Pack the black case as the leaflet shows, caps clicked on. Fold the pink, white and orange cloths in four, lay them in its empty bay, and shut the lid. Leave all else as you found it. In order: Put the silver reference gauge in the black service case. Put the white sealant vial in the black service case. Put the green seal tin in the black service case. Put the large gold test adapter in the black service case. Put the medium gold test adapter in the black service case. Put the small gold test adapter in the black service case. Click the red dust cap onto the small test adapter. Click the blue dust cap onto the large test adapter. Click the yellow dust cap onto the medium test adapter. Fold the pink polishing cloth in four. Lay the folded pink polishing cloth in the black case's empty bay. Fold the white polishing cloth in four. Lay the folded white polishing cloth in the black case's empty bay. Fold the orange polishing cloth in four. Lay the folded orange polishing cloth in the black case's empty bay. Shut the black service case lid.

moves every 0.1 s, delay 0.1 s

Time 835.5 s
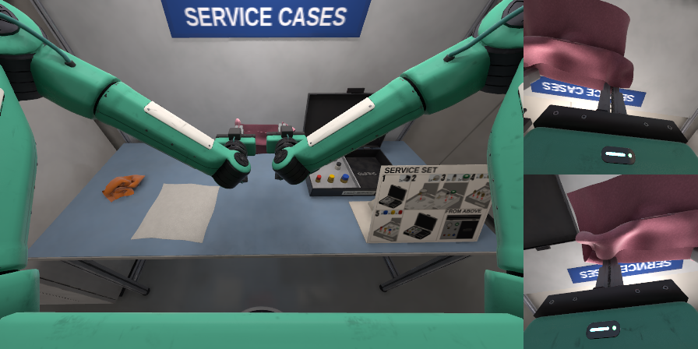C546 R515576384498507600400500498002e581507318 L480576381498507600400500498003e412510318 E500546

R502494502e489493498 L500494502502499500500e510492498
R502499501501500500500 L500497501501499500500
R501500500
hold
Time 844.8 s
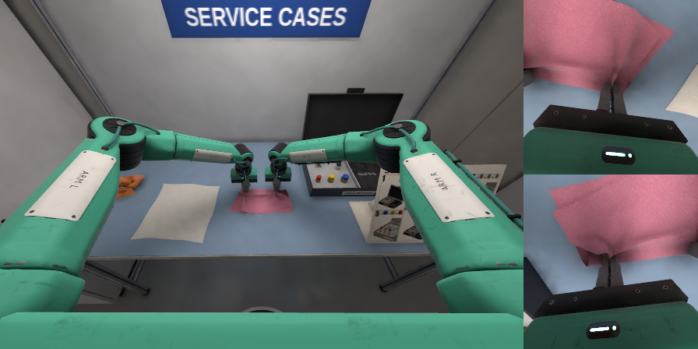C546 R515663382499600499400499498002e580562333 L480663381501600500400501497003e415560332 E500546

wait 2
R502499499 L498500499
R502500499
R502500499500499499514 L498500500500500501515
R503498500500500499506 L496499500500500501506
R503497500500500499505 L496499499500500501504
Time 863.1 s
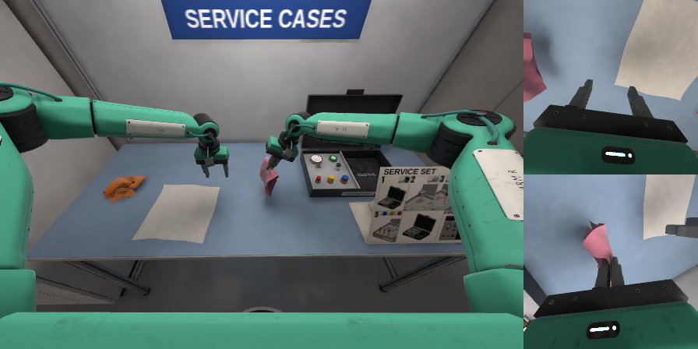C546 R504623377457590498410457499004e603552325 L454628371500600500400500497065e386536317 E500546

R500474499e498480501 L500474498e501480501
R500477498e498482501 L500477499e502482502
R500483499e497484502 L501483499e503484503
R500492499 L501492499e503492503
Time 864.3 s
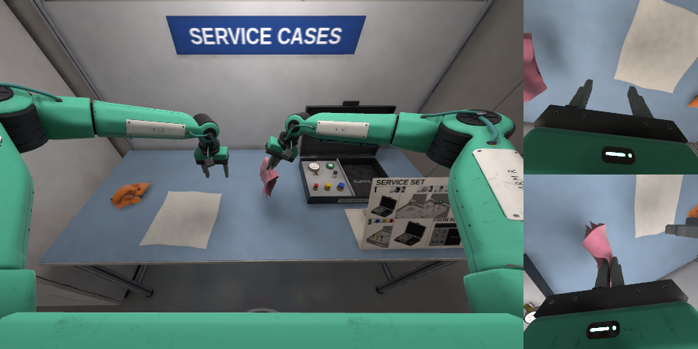C546 R504623377457590499410457499004e603552325 L454628371500600500400500497065e386536318 E500546

B510476501
B514467501
B517459501
B519453501
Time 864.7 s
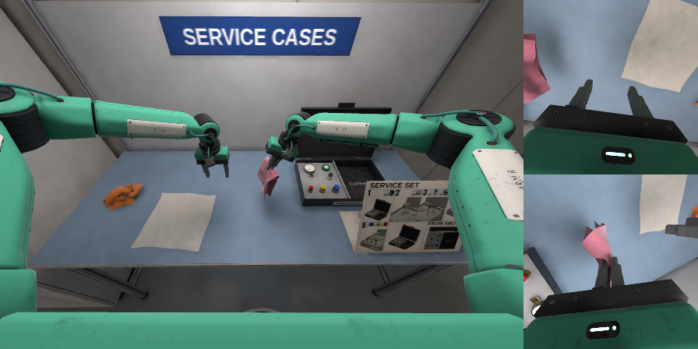C546 R505623377457590499410457499004e606552327 L455628372500600500400500497065e390536319 E500546

B522448502
B524444502
B525440502
B526438502
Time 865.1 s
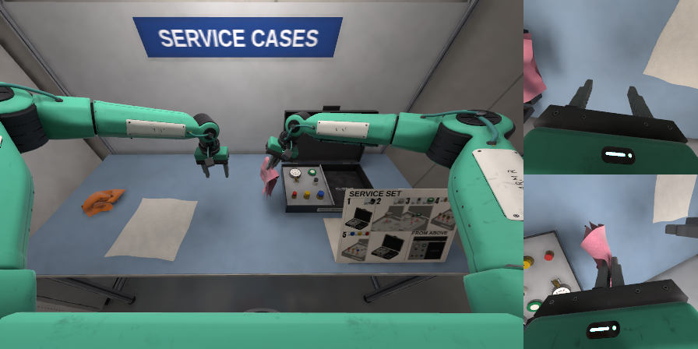C546 R504623377457590499410457499004e603552326 L455628372500600500400500497065e387536318 E500546

B526437502
B526438502
L500499498 B525440502
B524444502
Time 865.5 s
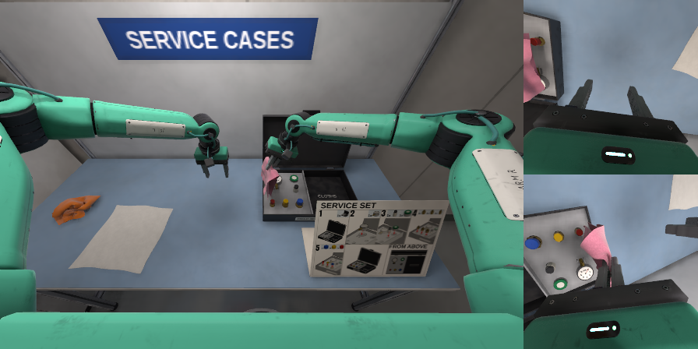C546 R504623377457590499410457499004e605552327 L454628371500600500400500497065e389536319 E500546

B521449501
B519455501
B516461501
B513469501
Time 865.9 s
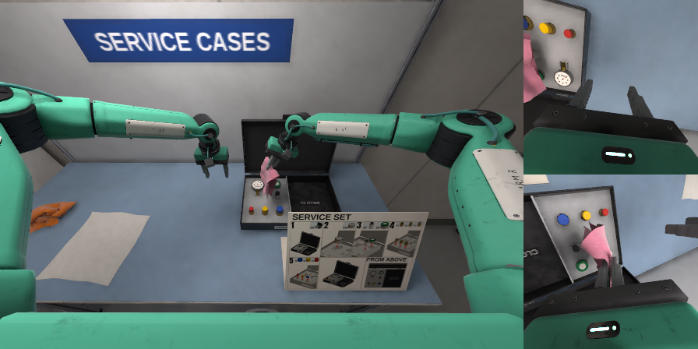C546 R504623377457590498410457499004e602552325 L454628371500600500400500497065e385536317 E500546

B509477501
B506486501
hold
hold
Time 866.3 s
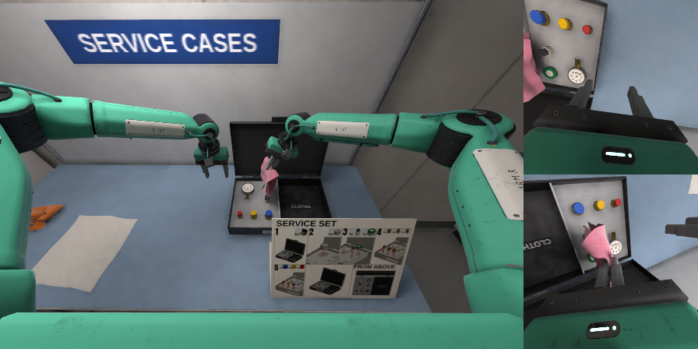C546 R504623377457590498410457499004e601551325 L454628371500600500400500497065e385536317 E500546

hold
hold
hold
hold
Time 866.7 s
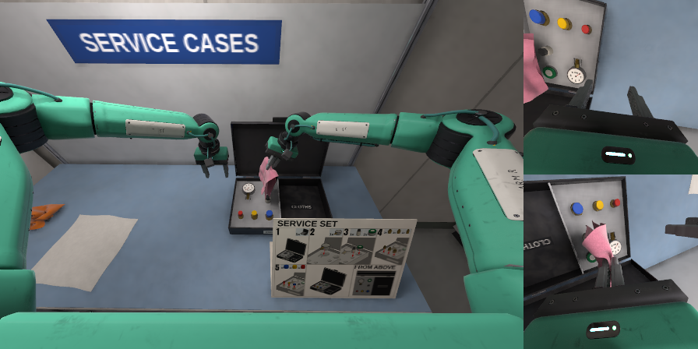C546 R504623377457590499410457499004e603552326 L455628371500600500400500497065e387536318 E500546

hold
hold
hold
E499500
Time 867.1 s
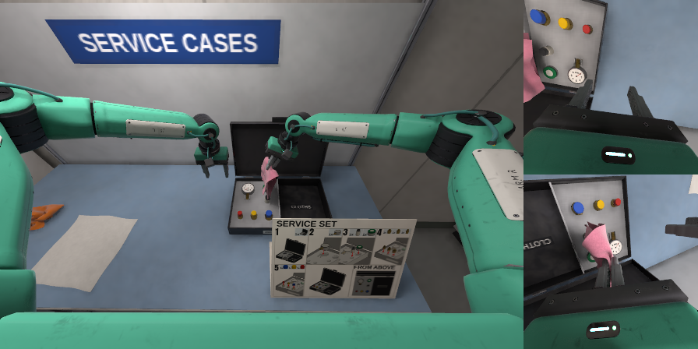C546 R504623377457590499410457499004e603552325 L454628371500600500400500497065e386536318 E500546

E487500
E465500
E446500
E444500
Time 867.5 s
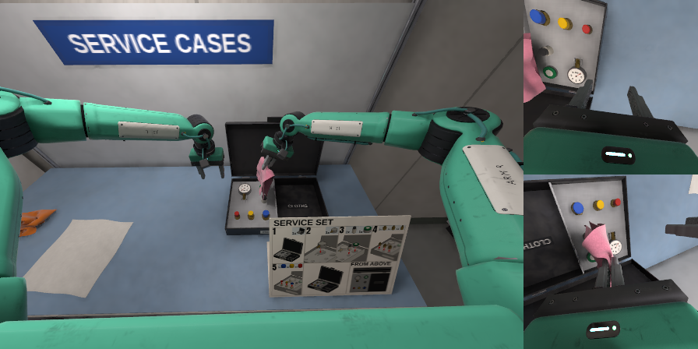C546 R492623377457590495410457491004e594552334 L443628367500600500401500489065e380536308 E495546

E461500
hold
hold
hold
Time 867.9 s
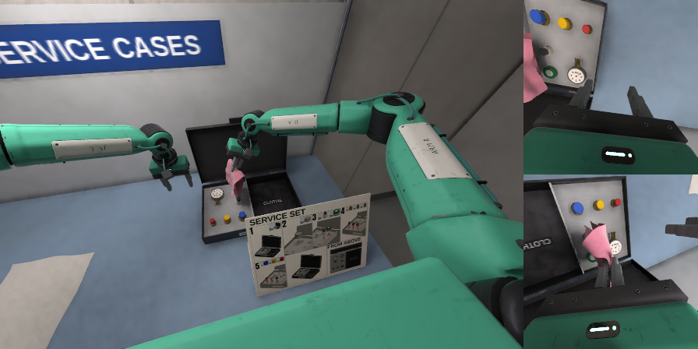C546 R469623374459590488413457477004e577552348 L422628356500600500404500473065e369536288 E486546

hold
hold
hold
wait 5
R504500500
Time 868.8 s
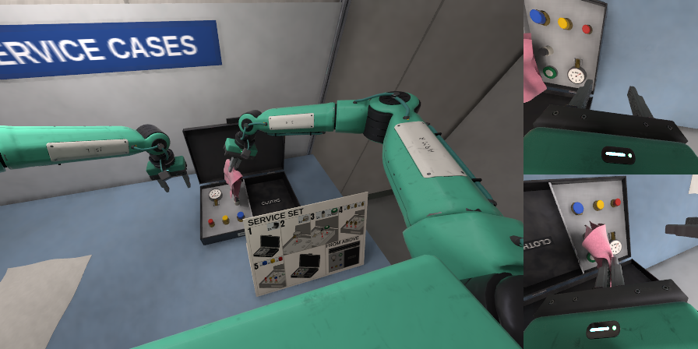C546 R468623374459590488413457476004e576552348 L421628356500600500404500472065e368536287 E486546

R508500501500500501500
R514501503
R520502505500501502500
R525503506
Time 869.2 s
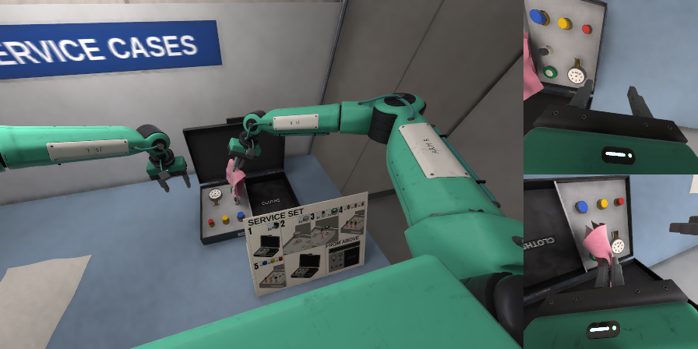C546 R473623376457590488413456477004e581553347 L421628356500600500404500472065e368536287 E486546

R529504507499500502500
R529505507499500502500
R527508506500501503500
R521515504500501504500e516511495
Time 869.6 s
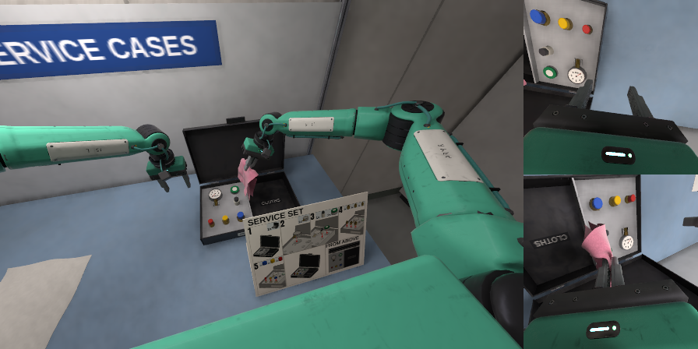C546 R485626379454588488415453478004e592557344 L421628356500600500404500472065e368536287 E486546

R515522503499500505500
R507526502498500505500
R502528500498500505500
R500526499499500505500
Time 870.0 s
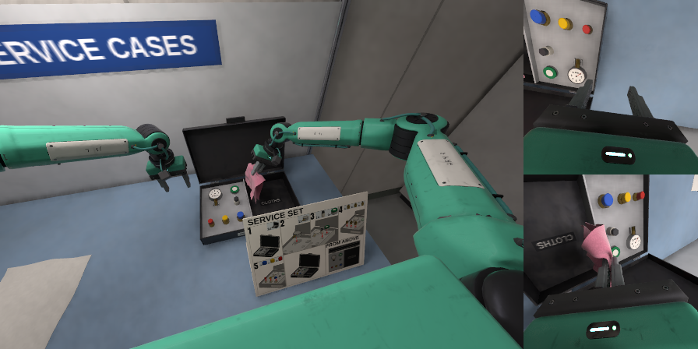C546 R489637380448584486418446479004e595564343 L421628356500600500404500472065e368536287 E486546

R500522498500500504500
R500515498500500503500
R501508499500500502500
R500503499
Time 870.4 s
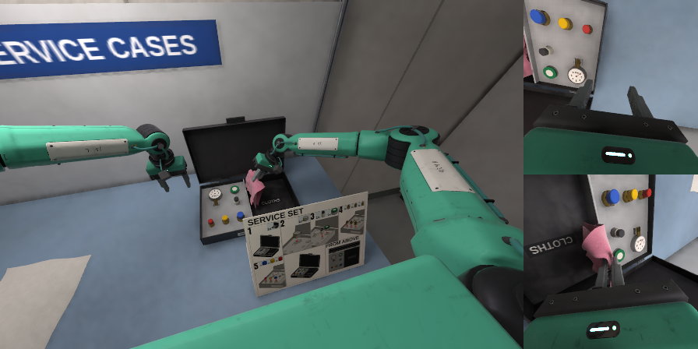C546 R489645380444582485421442479004e596571342 L421628356500600500404500472065e368536287 E486546

hold
hold
hold
hold
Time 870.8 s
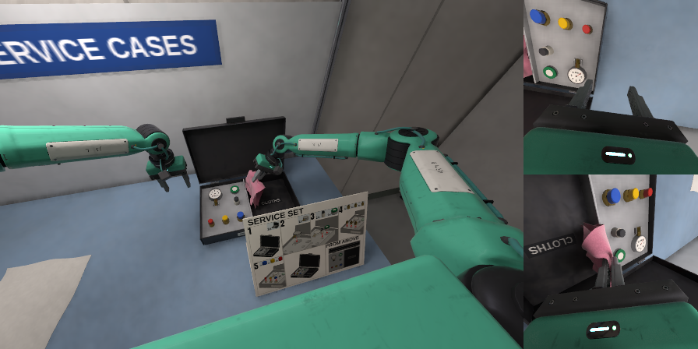C546 R489645380444582485421442479004e596571342 L421628356500600500404500472065e368536287 E486546

hold
hold
hold
hold
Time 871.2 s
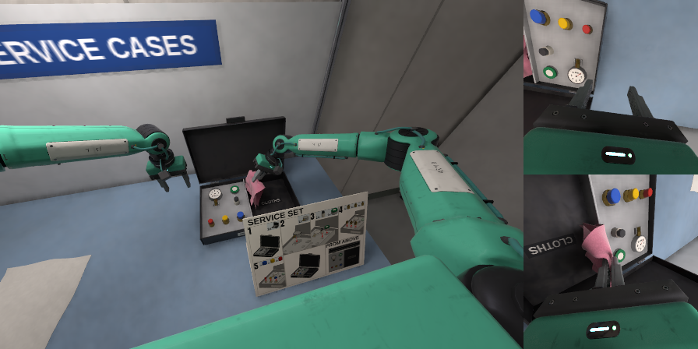C546 R489645380444582485421442479004e596571342 L421628356500600500404500472065e368536287 E486546

hold
hold
R502499499 B500500501
R504499499500501501500 B500499503
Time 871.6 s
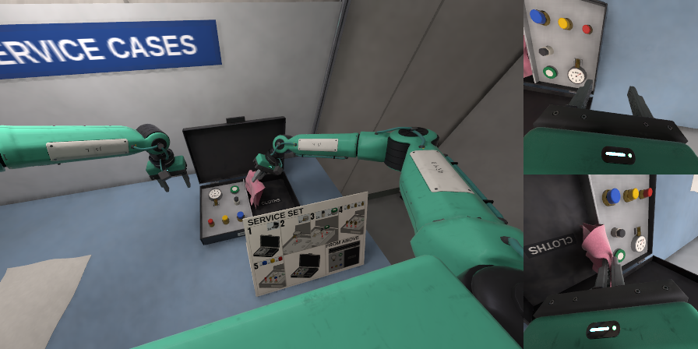C546 R489645380444582485421442479004e596571342 L421628356500600500404500472065e368536287 E486546

R505499499500502501500 B499498506
R507499500500502500500 B499497509
R510499500500502500500 B499497511
R512499500500503500500 B499496514
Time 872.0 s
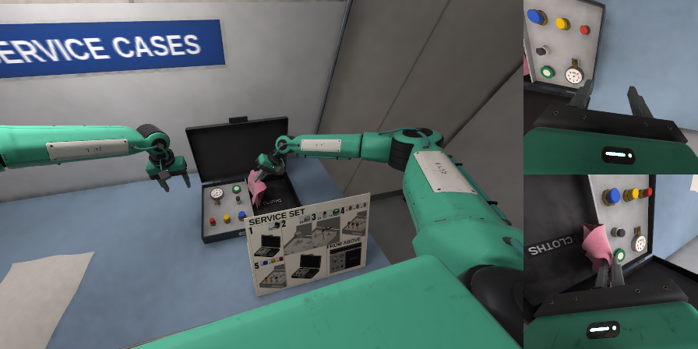C546 R492645381443581487421442481004e598571341 L421628356500600500404500472065e368536287 E486546

R513499500500503500500 B498496516
R515498500500503500500e509496496 B498495518
R517499500500504500500 B498495519
R517499500500504500500 B498494521
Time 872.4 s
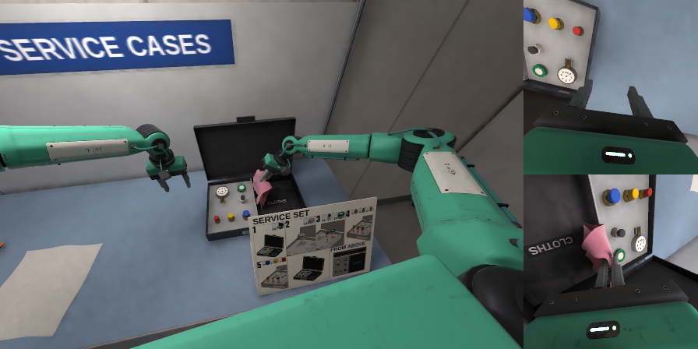C546 R499645382443581490420442486004e604569338 L421628356500600500404500472065e368536287 E486546

R518499499500504500500 B498494522
R518499499500504500500 B498494522
R519499500500504500500 B498494522
R518499499500504500500 B498494523
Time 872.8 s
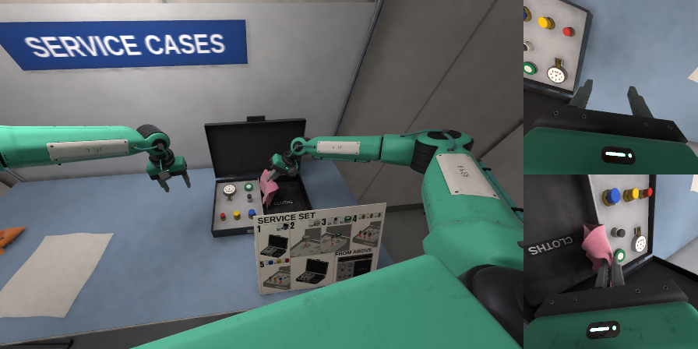C546 R506646382442581493419442491004e610569335 L421628356500600500404500472065e368536288 E486546

R518498498500505500500 B498494523
R518499498500505500500 B498494522
R517499498500504500500 B498494520
R515499498500503500500 B498494519
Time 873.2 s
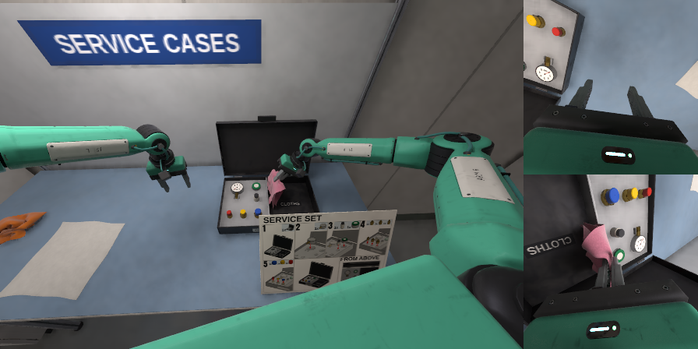C546 R515645382442582498418442497004e617568331 L421628356500600500404500472065e368536287 E486546

R514499497500503501500 B498495518
R512499497500503501500 B498496516
R510499498500503500500 B499496513
R508499498e503496498 B499497511
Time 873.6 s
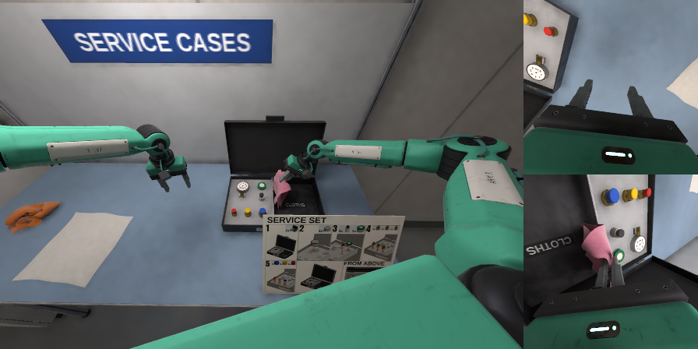C546 R520645381442581500419442501004e621568327 L421628356500600500404500472065e368536287 E486546

R507499498500501500500 B499498509
R504499498500501500500 B499498506
hold
R501499498
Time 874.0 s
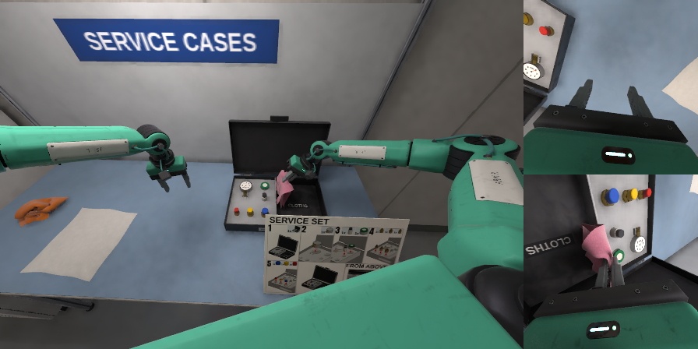C546 R523646381442581501419442502004e623566326 L421628356500600500404500472065e368536287 E486546

hold
hold
R499498499
hold
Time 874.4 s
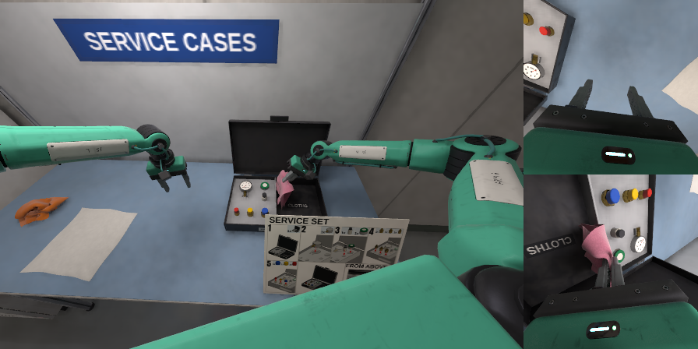C546 R523646381442581501419442502004e623566326 L421628356500600500404500472065e368536287 E486546

hold
hold
hold
hold
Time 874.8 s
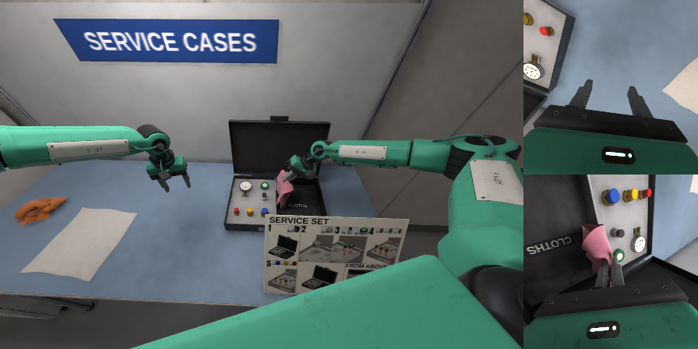C546 R523645381442581501419442502004e623566326 L421628356500600500404500472065e368536287 E486546

hold
hold
hold
hold
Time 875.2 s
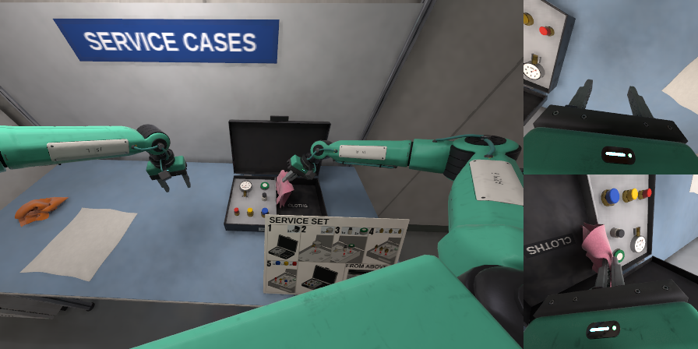C546 R523645381442581501419442502004e623566326 L421628356500600500404500472065e368536287 E486546

hold
hold
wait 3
R501500499
R502501498
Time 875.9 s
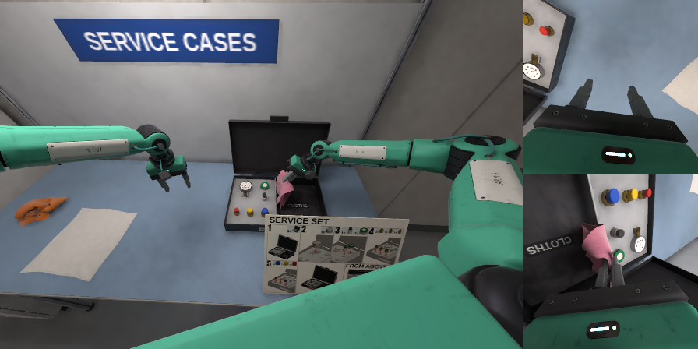C546 R523645381442581501419442502004e623566326 L421628356500600500404500472065e368536287 E486546

R503502498
R504502498
R504502499
R504503499
